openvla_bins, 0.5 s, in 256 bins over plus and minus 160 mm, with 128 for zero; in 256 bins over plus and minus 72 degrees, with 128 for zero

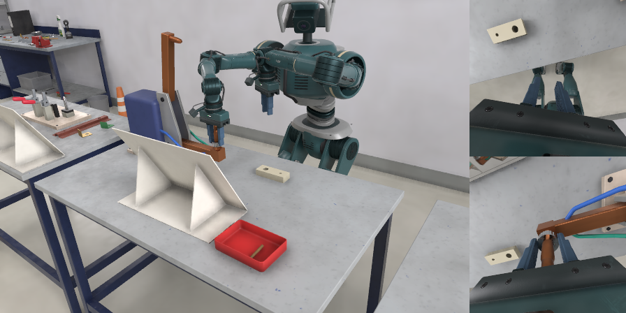R -69 -59 1465, 6 90 44, -75 -25 62, 39. L 127 -180 1519, 6 89 44, -41 -38 83, 30. Base. Camera 710, -6 -90 -44

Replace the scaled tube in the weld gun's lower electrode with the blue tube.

128 128 128 135 221 173 2 128 128 128 128 128 128 69 128 128 128
